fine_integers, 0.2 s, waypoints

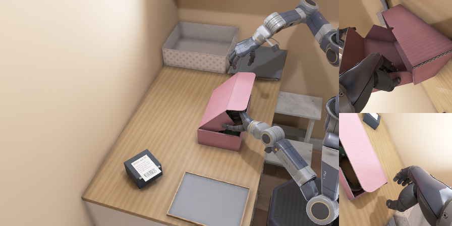R 481 -152 1053, 13 -18 -98, 86 50 2, 55, tips 15 12 124, 21 82 126, 4 82 125, -12 82 122, -28 84 109. L 496 123 936, 94 8 -32, -8 100 1, 0, tips 16 -39 123, 20 -52 125, 4 -52 124, -11 -51 121, -28 -50 109. Base. Camera 288 1150 2009, 30 -66 -69, -94 -33 -9
48114,-15215,105275,14704,25441,-1310,5515,1498,1180,12424,2124,8204,12553,373,8187,12524,-1215,8233,12162,-2753,8415,10931,49570,12268,93569,-685,18993,650,0,1587,-3894,12319,2004,-5228,12488,424,-5158,12400,-1137,-5059,12056,-2794,-5039,10923,0,0,0

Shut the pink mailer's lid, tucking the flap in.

48091,-12671,106137,16885,25128,-1523,5556,1505,1127,12411,2120,8223,12553,377,8198,12523,-1211,8251,12164,-2749,8432,10928,49681,12259,93366,-680,19036,663,0,1920,-5400,11766,1988,-4137,12021,453,-4953,12246,-1183,-5085,12093,-2795,-5033,10923,-3,4,0
